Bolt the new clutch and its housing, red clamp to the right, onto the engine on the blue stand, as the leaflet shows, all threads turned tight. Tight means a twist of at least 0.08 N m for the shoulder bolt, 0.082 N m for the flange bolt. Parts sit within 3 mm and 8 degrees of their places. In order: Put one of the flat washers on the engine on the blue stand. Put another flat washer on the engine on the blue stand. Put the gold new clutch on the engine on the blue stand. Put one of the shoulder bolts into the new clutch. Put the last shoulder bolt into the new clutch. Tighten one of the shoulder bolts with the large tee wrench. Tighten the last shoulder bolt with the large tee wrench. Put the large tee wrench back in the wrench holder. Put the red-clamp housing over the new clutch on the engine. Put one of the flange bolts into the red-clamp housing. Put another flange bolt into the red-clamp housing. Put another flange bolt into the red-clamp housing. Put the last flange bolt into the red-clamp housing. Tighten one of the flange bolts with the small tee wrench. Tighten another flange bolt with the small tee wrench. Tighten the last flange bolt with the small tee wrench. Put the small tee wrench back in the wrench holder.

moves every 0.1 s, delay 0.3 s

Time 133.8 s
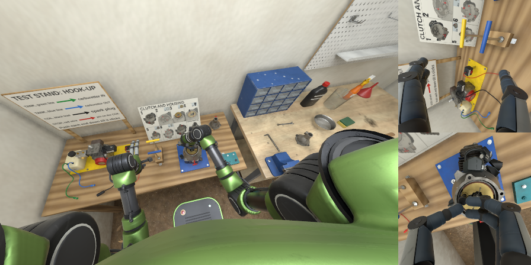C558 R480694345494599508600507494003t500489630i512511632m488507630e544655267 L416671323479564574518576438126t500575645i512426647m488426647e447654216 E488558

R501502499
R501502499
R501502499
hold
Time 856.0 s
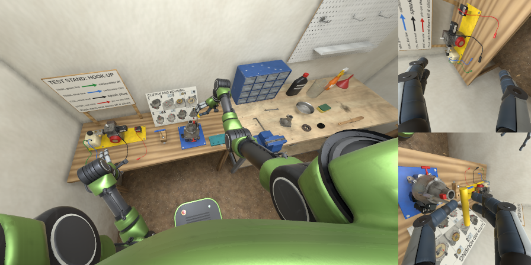C558 R497672396423559474444419481026t500478646i512521647m488521647e541630322 L383671310453565560539576449126t500575645i512426647m488426647e451655222 E488558

hold
hold
hold
R500499498
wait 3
Rt500505500i500494500m500495500
hold
Rt500505500m500495500
Rt500505500i500494500m500495500
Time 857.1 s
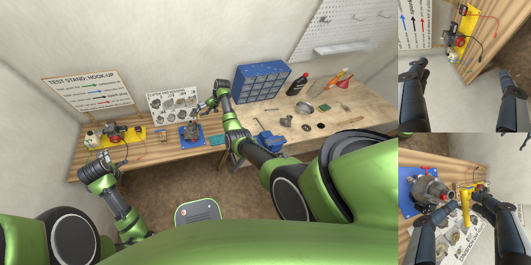C558 R497672396423559474444419481025t500478646i512521647m488521646e541630321 L383671310453565560539576449126t500575645i512426647m488426647e451655222 E488558

Rt500505500i500494500m500495500
Rt500505500i500494500m500495500
Rt500501500i500498499m500499500
R500499499t500511495i500490496m500492497
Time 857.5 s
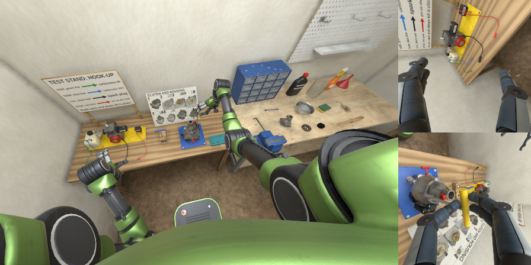C558 R497672396423559474444419481013t500485646i512514647m488515647e541630321 L383671310453565560539576449126t500575645i512426647m488426647e451655222 E488558

Rt500521489i500482492m500484493
Rt500528483i500477488m500478489
R499499498501505500500t500526485
R499499496501513500500i500477489
R497499495500524500500i500477489
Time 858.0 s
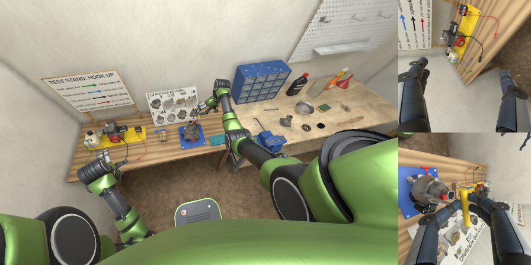C558 R497672396423559474444419481009t500487645i512512647m488513647e541630322 L383671310453565560539576449126t500575645i512426647m488426647e451655222 E488558

R496499494500534500500
R494499493500542500500
R493499493500549500500
R492499494500554501500
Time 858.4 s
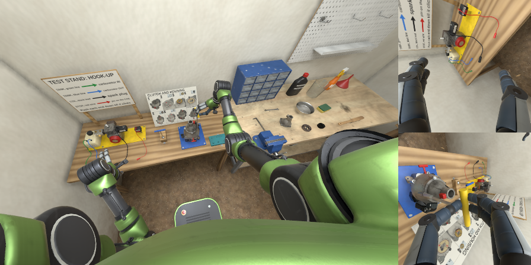C558 R496672396421559484442419488008t500488644i512512647m488513646e542634317 L383671310453565560539576449126t500575645i512426647m488426647e451655222 E488558

R492499495500556501500
R491499497501557501500
R491499498501558501500
R491499500501558501500
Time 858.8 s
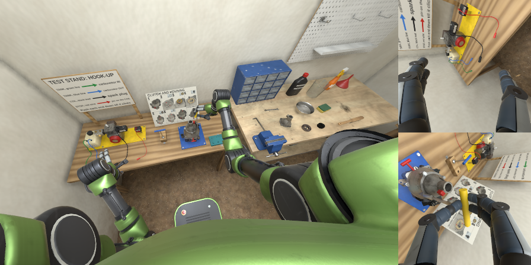C558 R494672395424560527444420519008t500488644i512512647m488513646e541645301 L383671310453565560539576449126t500575645i512426647m488426647e451655222 E488558

R492499502500558501500
R492499503500558501500
R493499505500558500500
R494499505501558500500
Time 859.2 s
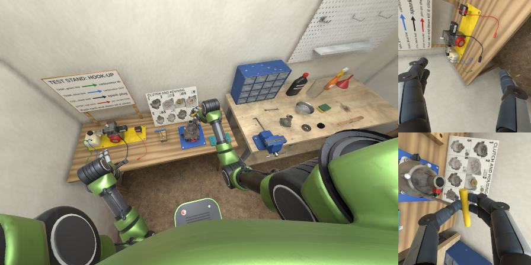C558 R491672396464559572473419552008t500488644i512512647m488513646e536650288 L383671311453565560539576449126t500575645i512426647m488426647e451655223 E488558

R495499506501558500500
R497499507501558500500
R498499507500558501500
R500498507500556501500
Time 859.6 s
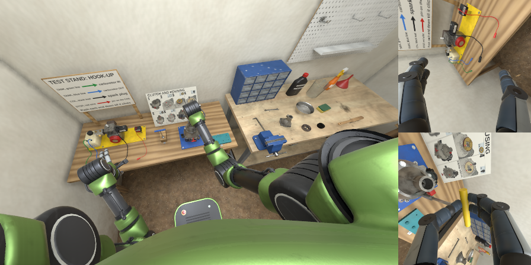C558 R490672399510559580506419558008t500488644i512512647m488513646e529647292 L383671311453565560539576449126t500575645i512426647m488426647e451655223 E488558

R501498506501551501500
R502498505501542500500
R503498503500531501500
R503498500500520501500
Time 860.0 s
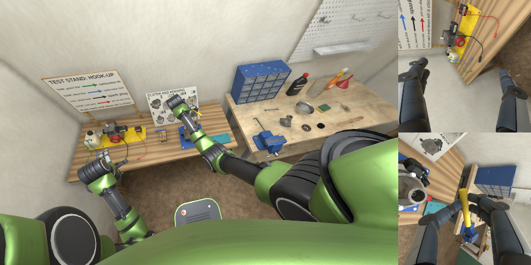C558 R491672401563558552545419538008t500488644i512512647m488513646e512630310 L383671310453565560539576449126t500575645i512426647m488426647e451655222 E488558

hold
R502498498
hold
hold
